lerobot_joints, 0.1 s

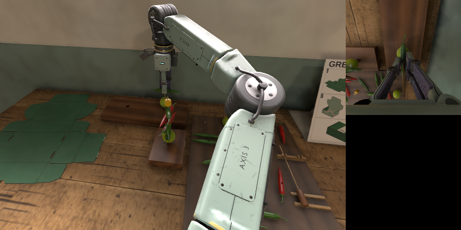R joints 24 107 -79 70 -77 105 -42, 808 128 1005, 1 1 -100, 100 1 1, 12. Torso joints 619. Base. Camera 240 12 1358, 75 11 -65, 15 -99 0
{"j1.pos": 24.3, "j2.pos": 106.7, "j3.pos": -79.4, "j4.pos": 69.6, "j5.pos": -77.4, "j6.pos": 104.8, "j7.pos": -42.0, "grip.pos": 10, "t1.pos": 618.9, "forward.pos": 0.0, "left.pos": 0.0, "turn_left.pos": 0.0}

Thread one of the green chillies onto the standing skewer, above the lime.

{"j1.pos": 24.7, "j2.pos": 106.1, "j3.pos": -79.7, "j4.pos": 70.4, "j5.pos": -77.7, "j6.pos": 104.2, "j7.pos": -41.6, "grip.pos": 8, "t1.pos": 618.9, "forward.pos": 0.0, "left.pos": 0.0, "turn_left.pos": 0.0}
